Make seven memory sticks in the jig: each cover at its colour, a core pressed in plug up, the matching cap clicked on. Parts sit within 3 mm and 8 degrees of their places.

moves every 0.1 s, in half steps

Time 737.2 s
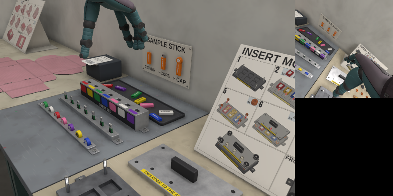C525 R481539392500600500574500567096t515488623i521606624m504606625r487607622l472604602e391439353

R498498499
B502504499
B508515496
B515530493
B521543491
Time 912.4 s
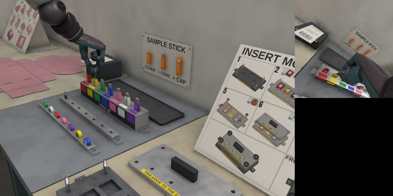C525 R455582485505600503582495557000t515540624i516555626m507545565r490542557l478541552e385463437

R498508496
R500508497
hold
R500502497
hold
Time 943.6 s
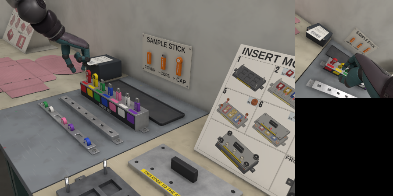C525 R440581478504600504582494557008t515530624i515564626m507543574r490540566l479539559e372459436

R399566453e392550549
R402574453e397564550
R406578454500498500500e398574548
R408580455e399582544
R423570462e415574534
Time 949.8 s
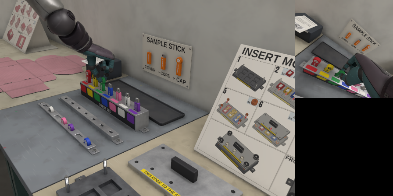C525 R463588476505600504582494558000t515537624i516555625m506545563r490543556l478542551e392466439

R498500496
R500484497
R500480497
Rt504528487i506470484
hold
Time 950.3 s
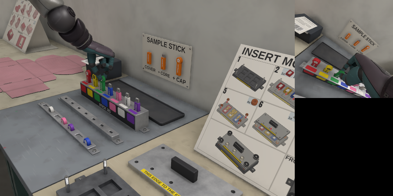C525 R463585476504600503581495558000t515537624i516555626m507545563r490543556l478542551e392464436

hold
hold
hold
R500506497
R500514497t502522491i504477489
R500516497t501508498i501492497
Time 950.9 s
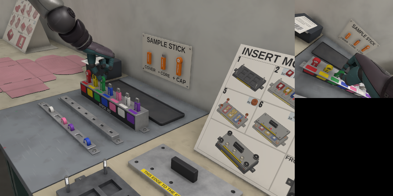C525 R463587476504600503582495558000t515537624i517555626m507545563r490543556l478542551e392465437

R500510497t500499500i500501500
R500504497t500497500i499503500
Rt500495500i499505500
Rt501494500i499508500m500499505r500500503l500498504
Ri499506500m500499504r500499504l500499503
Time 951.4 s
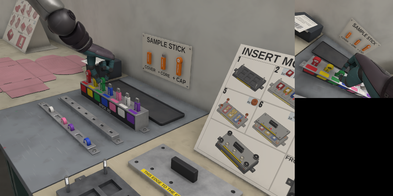C525 R463588476504600503582495558008t515530624i515562626m507544565r490543557l478541553e392466438

Rt500499500m500499508r500498507l501498506
Rr500499504l500500503
R500490497m500501504r500501503l500500503
R500472497i500499500m500500502r500500502l500500502
R498452480m499500502
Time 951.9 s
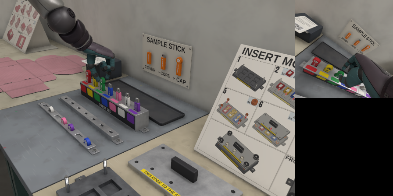C525 R463586476504600503581495558009t515530624i515564626m507544572r490541564l478540558e392465437

R497434451r500500502
R496444414m500500502r500500502l500500501
R496474385r500499501
R495510368r500499501l501499501e508486475
R494534363e516508500
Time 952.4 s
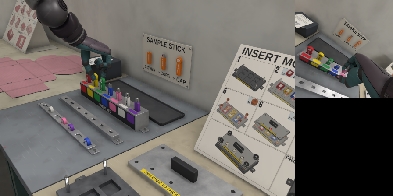C525 R462579456504600503581495558008t515530624i515563626m507543574r490540566l479539559e392455425

R494548363e530522514
R494556363e546534520
R494562366e563546521
R495566368e577558520
R495568371e589568514
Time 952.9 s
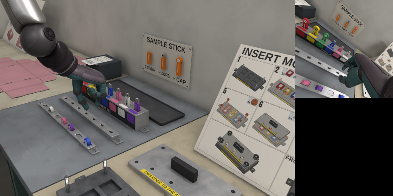C525 R461592429504600503581495558008t515530624i515563626m507543574r490540566l479539559e402463429

R495570371e600580508
R495562390e591574500
R496542424e563554495
R498522459
hold
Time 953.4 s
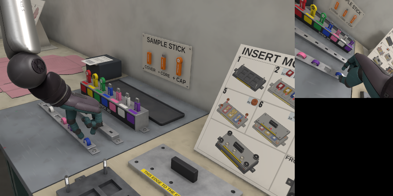C525 R460602412504600503581495558008t515530624i515563626m507543574r490540566l479539559e418475429

hold
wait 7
R499500502
hold
hold
R498498499
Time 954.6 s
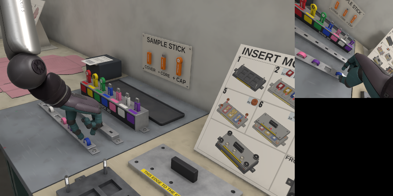C525 R460602412504600503582495558008t515530624i515563626m507543574r490540566l479539559e418476430

hold
hold
R500512497502502501500
R500524497t500504500i501494500
R500528497
R498522499i501494500
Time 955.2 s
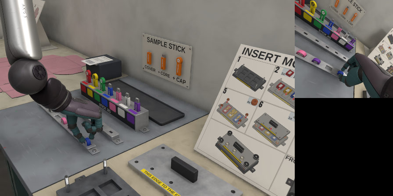C525 R460605412503600503582495557002t515534624i516558626m507543574r490540566l479539559e420478430

Rt500504501i500494500
R498504499i500494500
Rt500500499i500497499
Rt500504498i501493497m500500499r500500499
Rt501509496i502490495m500500497r500500497l500500498
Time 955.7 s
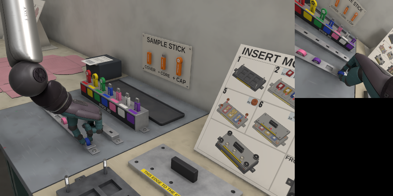C525 R461606412504600504582495557000t515533624i516554626m507543574r490540565l479539559e421480431

Rt502513496i502490496
R497494497i502490495m500500497r500500497l501500497
R498482499m500500497r500500497
R502464520m500500497l501501497
R510448557m500500497r500500497
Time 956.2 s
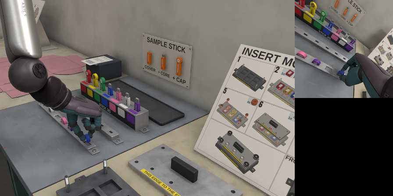C525 R461603413504600503582495557000t515535624i516555625m507544569r491540561l479540555e419477430

R517440592
R521438616m500500497r499500497l500500498e414436507
R522442624e421446505
R522444627m500500497r500501498l500500498
R524446628
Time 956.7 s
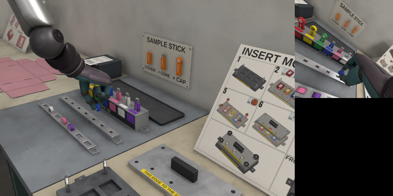C525 R465591437503600503582495557000t515535624i516555625m507544565r490541558l479540552e404465430

R525448630
R524454631m500501498r499501499l500501499
R525460633
R519470612
R513484575r500501499l500501499
